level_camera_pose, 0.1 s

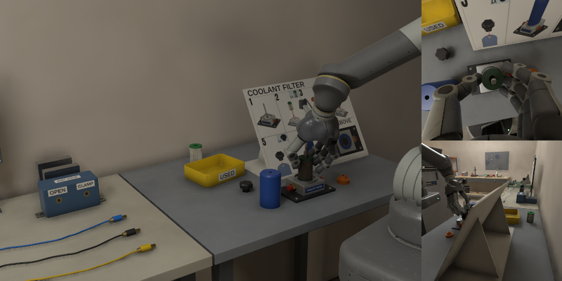R 258 510 1332, -14 90 42, 95 0 31, 39, tips 0 -31 176, 30 29 178, 0 31 178, -30 29 178. Camera 607, -1 31 95, 100 3 0
R564628583486590542595500531039t500500500i500500500m500500500r500500500

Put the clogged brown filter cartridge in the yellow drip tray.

R564625583486590542595500531022t500512496i500495498m500493498r500495498
